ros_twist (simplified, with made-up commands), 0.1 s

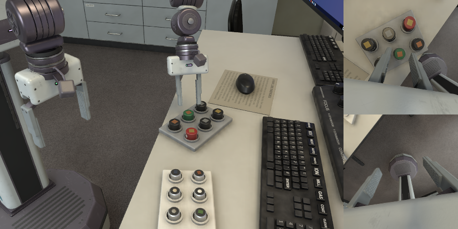R 513 -86 178, 0 0 -100, 0 -100 0, 104. L 583 273 68, 29 -29 -91, -71 -71 0, 43. Camera 1004 -356 579, -50 64 -59, 79 61 0

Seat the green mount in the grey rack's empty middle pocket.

right_twist: {linear: {x: 0.000, y: 0.000, z: 0.000}, angular: {x: 0.00, y: 0.00, z: 0.00}}
right_gripper: {position: 0.104}
left_twist: {linear: {x: -0.025, y: 0.071, z: 0.120}, angular: {x: 0.00, y: 0.00, z: 0.00}}
left_gripper: {position: 0.083}
